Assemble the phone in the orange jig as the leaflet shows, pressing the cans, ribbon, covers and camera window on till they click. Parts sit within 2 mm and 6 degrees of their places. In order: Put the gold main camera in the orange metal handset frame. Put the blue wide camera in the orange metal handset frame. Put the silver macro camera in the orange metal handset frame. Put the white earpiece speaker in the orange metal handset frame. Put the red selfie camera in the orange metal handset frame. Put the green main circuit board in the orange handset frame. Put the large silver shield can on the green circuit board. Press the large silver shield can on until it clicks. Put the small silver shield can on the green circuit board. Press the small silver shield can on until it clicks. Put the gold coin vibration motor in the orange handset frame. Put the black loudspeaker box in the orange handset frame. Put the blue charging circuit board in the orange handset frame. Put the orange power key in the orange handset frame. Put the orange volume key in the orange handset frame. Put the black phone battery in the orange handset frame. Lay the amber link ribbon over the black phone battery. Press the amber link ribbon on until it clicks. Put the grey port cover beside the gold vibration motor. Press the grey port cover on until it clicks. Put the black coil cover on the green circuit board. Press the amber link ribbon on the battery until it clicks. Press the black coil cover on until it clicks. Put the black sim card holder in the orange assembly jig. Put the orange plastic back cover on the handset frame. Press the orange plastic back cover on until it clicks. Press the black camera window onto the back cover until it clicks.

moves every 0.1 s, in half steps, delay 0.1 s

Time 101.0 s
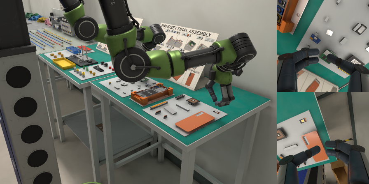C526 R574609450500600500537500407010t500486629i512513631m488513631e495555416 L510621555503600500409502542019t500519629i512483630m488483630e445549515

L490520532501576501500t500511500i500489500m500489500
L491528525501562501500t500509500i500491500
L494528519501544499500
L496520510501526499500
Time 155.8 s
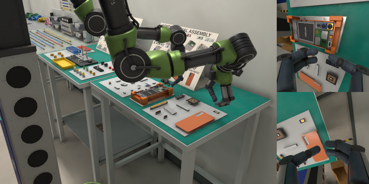C526 R573609449500600500537500407010t500486629i512513631m488513631e495555416 L537619513466590474571543555024t500521630i512481631m488480630e459543507

hold
L484500497
L470500495
L457502494
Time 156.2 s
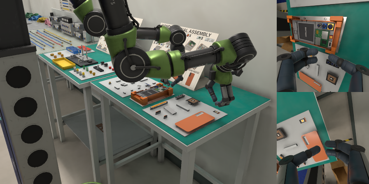C526 R573609449500600500537500407010t500486629i512513631m488513631e495555416 L536619513466591474572542556024t500521630i512481631m488480630e458543507

L456502493
L467500495
hold
hold
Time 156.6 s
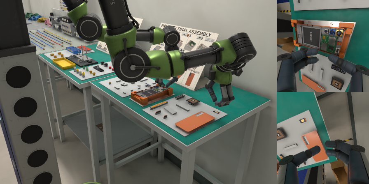C526 R573608449500600500537500407010t500486629i512513631m488513631e495555416 L530619512467591474572542556024t500521630i512481631m488480630e451547506

hold
hold
hold
L496488502501498499500
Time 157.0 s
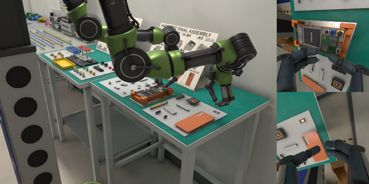C526 R574609449500600500537500407010t500486629i512513631m488513631e495555416 L530619512466591474572542556024t500521630i512481631m488480630e451548506

L492476503503496497500t500504500i500495500m500496500
L486468504505492494500t500508500i500492500m500492500
L480468504508488491500t500503500i500496500m500496500
L475478501511486488500t500509501i500490501m500490501
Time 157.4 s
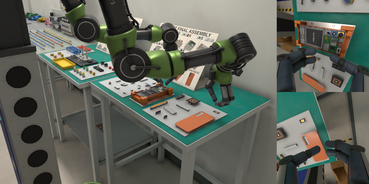C526 R573609449500600500537500407010t500486629i512513631m488513631e495555416 L529615512469592475571540559033t500526630i512476631m488476631e449549506

L470488497512486487500t500503500i500496500m500496500
L467496498511484488500t500511507i500489507m500489507
L466498496511484488500t500507506i500496503m500496503
L466498499511484488500t500509509i500491509m500490509
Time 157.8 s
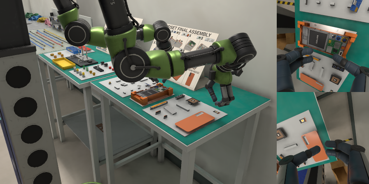C526 R573608449500600500537500407010t500486629i512513631m488513631e495555416 L525613512477595478568531566045t500532631i512469633m488469632e440552504

L466498496513484488500i500495505m500495505
L466500496512484489500t500508508i500488510m500488510
L469504496512486489500t500504504i500496505m500496505
L474506499509488492500t500510505i500490505m500490505
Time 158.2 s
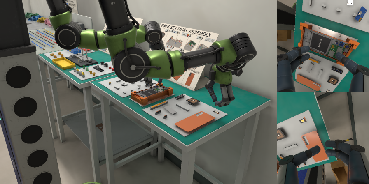C526 R573608449500600500537500407010t500486629i512513631m488513631e495555416 L519613512487598484563521575070t500543642i512456644m488456643e430555502

L481506497508492494500t500515502i500485502m500486502
Lt500520502i500480502m500478502
L493500499501498499500t500521501i500481501m500480501
hold
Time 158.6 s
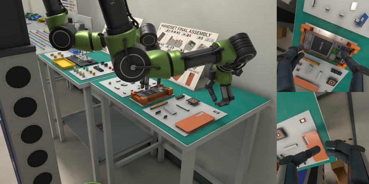C526 R573608449500600500537500407010t500486629i512513631m488513631e495555416 L517614511490599488560516578098t500558646i512442647m488442647e425556502

Lt500509500i500490499m500491499
Lt500505499
hold
Lm500499500
hold
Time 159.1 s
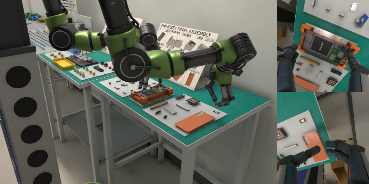C526 R573608449500600500537500407010t500486629i512513631m488513631e495555416 L517614512490599488560516579126t500575645i512426646m488426646e425556502

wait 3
L499506499
L499510499
L497512500
L497510500
L497508500
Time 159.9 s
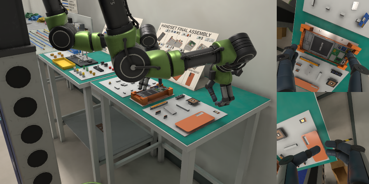C526 R573608449500600500537500407010t500486629i512513631m488513631e495555416 L517616511490599488560516579126t500575645i512426646m488426646e425556502

hold
hold
hold
hold
L496498502
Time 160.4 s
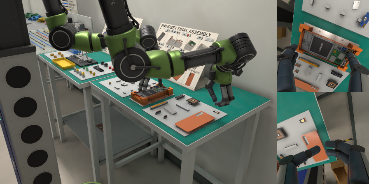C526 R573608449500600500537500407010t500486629i512513631m488513631e495555416 L517617511490599488560516579126t500575645i512426646m488426646e425556502

hold
L495500503
hold
hold
L496502502
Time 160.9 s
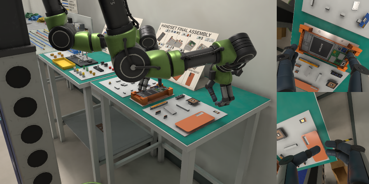C526 R573608449500600500537500407010t500486629i512513631m488513631e495555416 L516617512490599488560516579126t500575645i512426646m488426646e425556502

hold
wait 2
L497496500
L497490500
L499480501
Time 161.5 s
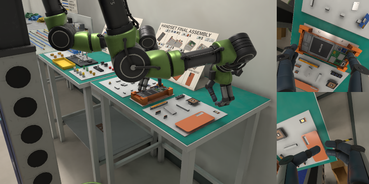C526 R573609449500600500537500407010t500486629i512513631m488513631e495555416 L516617512491599488560515579126t500575645i512426646m488426646e424556502

L500474503
L506470511
L512472519
L511482518
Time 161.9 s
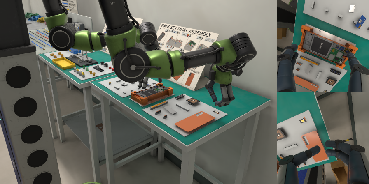C526 R573608449500600500537500407010t500486629i512513631m488513631e495555416 L516613513491599488560516579126t500575645i512426646m488426646e425556502

L508490509
hold
hold
hold
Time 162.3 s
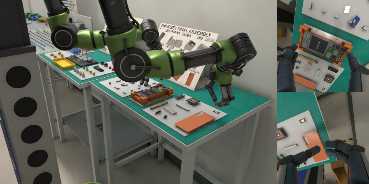C526 R573609449500600500537500407010t500486629i512513631m488513631e495555416 L518611515490599487560516579126t500575645i512426646m488426646e427556502

L511502502
L528508501
L557522502
L577536501
L574542502
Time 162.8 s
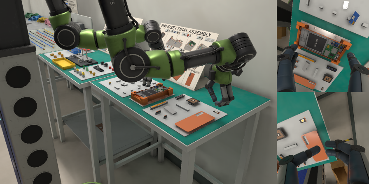C526 R573608449500600500537500407010t500486629i512513631m488513631e495555416 L521612515490599488560516579126t500575645i512426646m488426646e431555502

L557538500
L533524500
hold
hold
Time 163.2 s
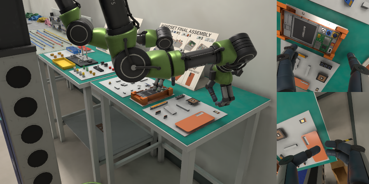C526 R574609449500600500537500407010t500486629i512513631m488513631e495555416 L534619515490599487560516579126t500575645i512426646m488426646e443551503

hold
hold
hold
Lt500491500i500509500m500509500
L497498500t500487500i500512500m500512500
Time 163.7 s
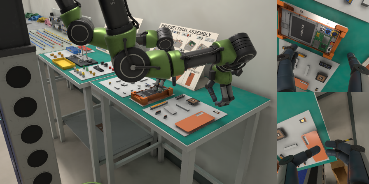C526 R573608449500600500537500407010t500486629i512513631m488513631e495555416 L534620515490599488560516579126t500575645i512426646m488426646e443551503

Lt500488500i500512500m500512500
Lt500489500i500511500m500511500
Lt500488500i500512500m500511500
Lt500488500i500512500m500511500
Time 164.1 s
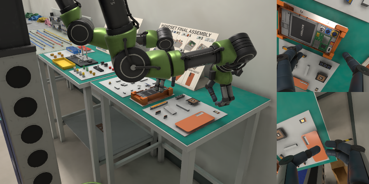C526 R573608449500600500537500407010t500486629i512513631m488513631e495555416 L534620515490599488560516579104t500561646i512440647m488440647e443551503

Lt500489500i500511500m500511500
Lt500488495i500512495m500511496
Lt500488491i500512491m500512492
Lt500487485i500513485m500513487
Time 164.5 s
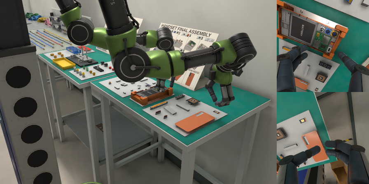C526 R573609449500600500537500407010t500486629i512513631m488513631e495555416 L534620515490599488560516579075t500546645i512455646m488454646e443551503

Lt500488488i500511488m500512487
Lt500489492i500510492m500511491
Lt500490497i500510497m500510496
Lt500490499i500511499m500510499
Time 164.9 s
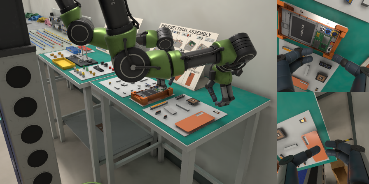C526 R573608449500600500537500407010t500486629i512513631m488513631e495555416 L534620515490599488560516579046t500532631i512469632m488469633e443551503

Lt500488500i500512500m500512500
Lt500494500i500505500m500506500
Lt500496498i500503499m500503499
Lt500497500i500503500m500503500
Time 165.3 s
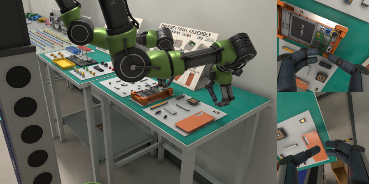C526 R573609449500600500537500407010t500486629i512513631m488513631e495555416 L534620515490599488560516579019t500518630i512482631m488482631e443551503

Lt500497498i500502499m500503499
Lt500492496i500506498m500506497
Lt500499500i500501500m500501500
Lt500496499i500503499m500503499
Lt500502503i500501502m500501502
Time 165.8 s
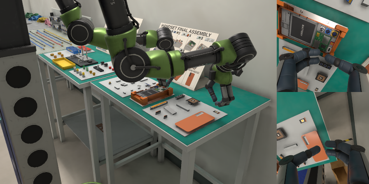C526 R573609449500600500537500407010t500486629i512513631m488513631e495555416 L534620515490599488560516579010t500513627i512486629m488486629e443551503

Lt500499500i500501500m500501500
Lt500502502i500500501m500500501
L497496500
hold
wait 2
